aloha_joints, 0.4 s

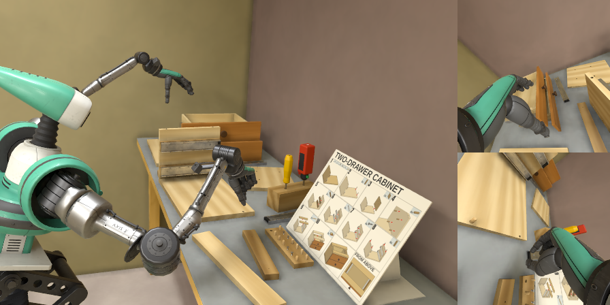R joints 69 55 -23 101 70 -79 -25, 626 -300 102, 29 -17 -94, 69 72 8, 7, tips 15 31 124, 16 62 125, 6 44 75, -10 40 66, -22 39 59. L joints 135 39 -85 47 95 -68 6, 744 314 317, 24 -18 -95, -96 7 -26, 96, tips 15 12 123, 21 -106 124, 4 -106 125, -13 -107 122, -28 -104 102. Torso joints 116. Base. Camera -184 -1273 646, 58 76 -30, 80 -59 5
[2.353, 0.686, -1.485, 0.813, 1.659, -1.185, 0.111, 1.00, 0.015, 0.012, 0.123, 0.021, -0.106, 0.124, 0.004, -0.106, 0.125, -0.013, -0.107, 0.122, -0.028, -0.104, 0.102, 1.198, 0.967, -0.410, 1.762, 1.229, -1.378, -0.440, 0.07, 0.015, 0.031, 0.124, 0.016, 0.062, 0.125, 0.006, 0.044, 0.075, -0.010, 0.040, 0.066, -0.022, 0.039, 0.059, 0.116, 0.000, 0.000, 0.000]

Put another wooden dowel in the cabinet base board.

[2.353, 0.686, -1.485, 0.813, 1.659, -1.185, 0.111, 1.00, 0.015, 0.012, 0.123, 0.021, -0.106, 0.124, 0.004, -0.106, 0.125, -0.013, -0.107, 0.122, -0.028, -0.104, 0.102, 1.310, 0.899, -0.485, 1.566, 1.003, -1.376, -0.302, 0.07, 0.015, 0.031, 0.124, 0.016, 0.062, 0.125, 0.006, 0.044, 0.075, -0.010, 0.041, 0.066, -0.021, 0.040, 0.059, 0.116, 0.000, 0.000, 0.000]
